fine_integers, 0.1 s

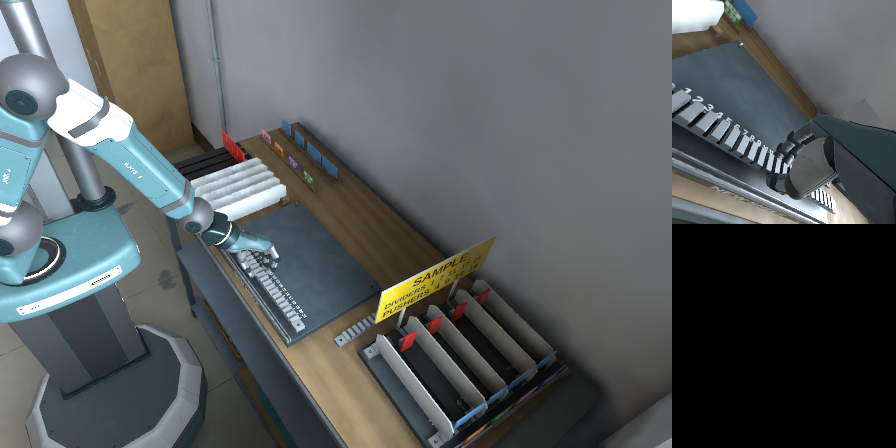R 289 424 61, 20 -2 -98, 26 97 4, 19, tips 15 28 124, 24 58 126, 6 64 125. Base. Camera 920 111 948, -53 46 -72, 59 80 7
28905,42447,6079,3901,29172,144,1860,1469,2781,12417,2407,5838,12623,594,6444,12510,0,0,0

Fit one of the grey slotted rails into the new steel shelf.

28908,42517,6014,3914,29149,135,340,1656,4046,12116,2217,4904,12305,594,6043,12310,3,0,0
